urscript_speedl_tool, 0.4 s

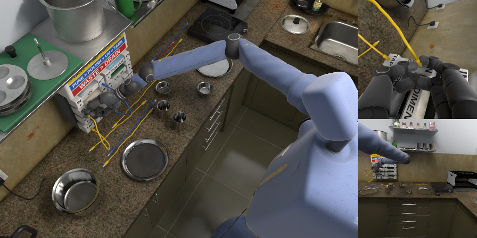R -432 1236 850, -83 48 -27, -49 -87 -7, 0, tips 0 -9 168, 15 13 177, -15 -26 119. Base. Camera 1502, 0 83 55, 100 0 0

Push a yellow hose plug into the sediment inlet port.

speedl(in_tool([-0.012, 0.004, 0.010, 0.00, 0.00, 0.00]), a=5)
rq_move(255)
set_thumb([0.000, 0.000, 0.000])
set_index([0.000, 0.000, 0.000])
set_middle([0.000, 0.000, 0.000])
set_base([0.000, 0.000, 0.000])
